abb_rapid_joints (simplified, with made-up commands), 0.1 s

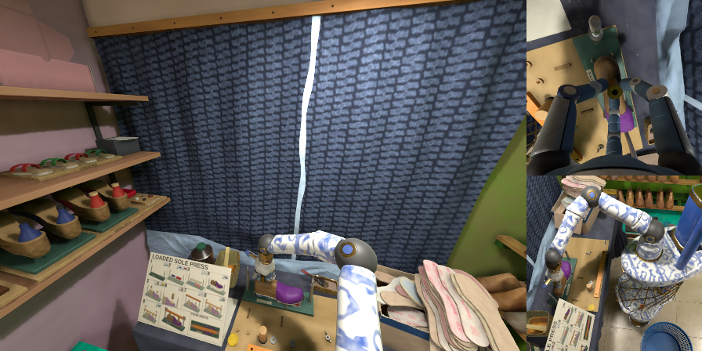R joints 41 62 61 96 108 -51 -63, 616 -4 893, 24 1 -97, 33 -94 7, 20, tips 0 -18 147, 16 9 147, -15 8 147. Torso joints 570. Base. Head -13 21. Camera 31 130 1633, 91 -21 -36, -22 -97 0
MoveAbsJ [40.8,61.6,61.2,96.4,107.8,-50.8,-62.8], v10, fine, tool0;
g_MoveTo 19.8;
Set_thumb [0.0,-18.5,146.8];
Set_index [15.7,8.6,146.7];
Set_middle [-15.1,8.4,147.3];
Set_torso [569.6];
Set_base [0.0,0.0,0.0];
Set_head [-12.9,21.2];

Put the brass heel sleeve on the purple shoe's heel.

g_MoveTo 23.4;
Set_thumb [0.0,-21.0,146.3];
Set_index [17.5,9.3,146.6];
Set_middle [-17.7,9.4,146.8];
